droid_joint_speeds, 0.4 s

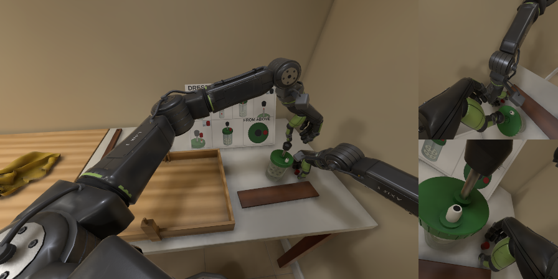R joints 81 31 -93 82 -119 51 -140, 607 -99 17, 0 0 -100, 93 37 0, 36, tips 15 21 124, 21 72 125, 4 73 126, -13 72 122, -28 75 109. L joints 90 15 -71 70 91 -72 -10, 561 -38 202, -1 0 -100, -42 91 0, 33, tips 15 -23 124, 21 -71 125, 4 -71 125, -13 -71 122, -28 -73 109. Torso joints 345. Base. Head 28 41. Camera 99 39 522, 67 36 -66, 47 -88 0

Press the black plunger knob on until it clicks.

[0.00, 0.00, 0.00, -0.01, 0.00, 0.00, -0.01, 0.63, 0.000, 0.000, 0.000, 0.000, 0.000, 0.000, 0.000, 0.000, 0.000, 0.000, 0.000, 0.000, 0.000, 0.000, 0.000, -0.05, -0.01, -0.01, 0.00, -0.03, 0.04, -0.01, 0.66, 0.000, 0.000, 0.000, 0.000, 0.000, 0.000, 0.000, 0.000, 0.000, 0.000, 0.000, 0.000, 0.000, 0.000, 0.000, 0.000, 0.000, 0.000, 0.000, 0.00, 0.00]
